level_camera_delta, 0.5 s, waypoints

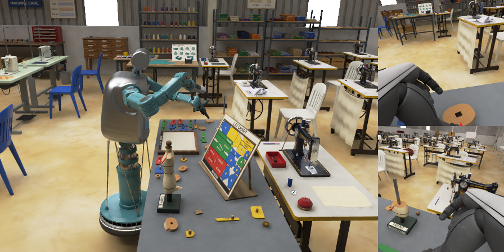R 67 519 1995, 0 81 58, 100 -1 2, 41, tips 15 8 125, 15 85 126, 6 43 74. L 146 797 2522, 55 82 15, 25 1 -97, 41, tips 15 -8 124, 15 -85 125, 7 -44 74. Base. Camera 854, 0 33 94, 100 -1 0

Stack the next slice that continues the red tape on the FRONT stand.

R500500500500500500500t500500500i500500500m500500500 L521522506500500500499t500500500i500500500m500500500 B500500500
